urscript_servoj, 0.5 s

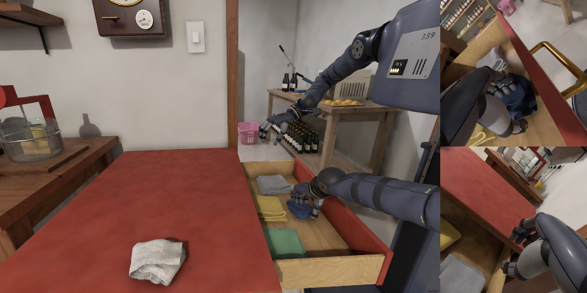R joints -12 69 -32 137 -13 -49 74, 404 -251 883, 34 4 -94, 93 13 34, 39, tips 15 20 124, 21 74 125, 4 74 125, -13 75 122, -27 77 109. L joints 34 30 -86 98 -122 33 151, 315 -28 705, 0 -11 -99, 0 99 -11, 56, tips 15 -11 124, 21 -82 125, 4 -83 125, -13 -83 122, -28 -85 109. Torso joints 733. Base. Camera 625 548 1161, -1 -94 -35, -100 2 -3
servoj([-0.2007, 1.2023, -0.5585, 2.3870, -0.2210, -0.8535, 1.2977]) # right
rq_move(150) # right
set_thumb([0.015, 0.020, 0.124]) # right
set_index([0.021, 0.074, 0.125]) # right
set_middle([0.004, 0.074, 0.125]) # right
set_ring([-0.013, 0.075, 0.122]) # right
set_little([-0.027, 0.077, 0.109]) # right
servoj([0.5971, 0.5295, -1.5071, 1.7059, -2.1245, 0.5839, 2.6300]) # left
rq_move(106) # left
set_thumb([0.015, -0.011, 0.124]) # left
set_index([0.021, -0.082, 0.125]) # left
set_middle([0.004, -0.083, 0.125]) # left
set_ring([-0.013, -0.083, 0.122]) # left
set_little([-0.028, -0.085, 0.109]) # left
set_torso([0.733])
set_base([0.000, 0.000, 0.0000])

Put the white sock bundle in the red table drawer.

servoj([-0.2006, 1.2019, -0.5587, 2.3876, -0.2213, -0.8543, 1.2972]) # right
rq_move(149) # right
set_thumb([0.015, 0.019, 0.124]) # right
set_ring([-0.013, 0.074, 0.122]) # right
servoj([0.5997, 0.5510, -1.4952, 1.7470, -2.1300, 0.6004, 2.6447]) # left
rq_move(100) # left
set_thumb([0.015, -0.010, 0.124]) # left
set_index([0.021, -0.083, 0.125]) # left
set_ring([-0.013, -0.084, 0.122]) # left
set_little([-0.028, -0.086, 0.109]) # left
